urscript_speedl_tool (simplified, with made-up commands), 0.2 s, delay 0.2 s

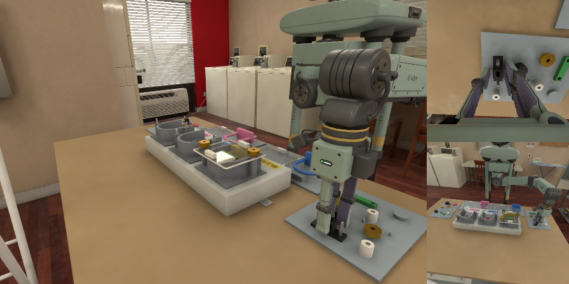R 197 279 355, 0 100 0, 79 0 61, 30. Base. Camera 309, -1 34 94, 100 3 0

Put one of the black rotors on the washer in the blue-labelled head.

speedl(in_tool([0.000, 0.000, 0.000, 0.00, 0.00, 0.00]), a=5)
rq_move(231)
set_base([0.000, 0.000, 0.00])
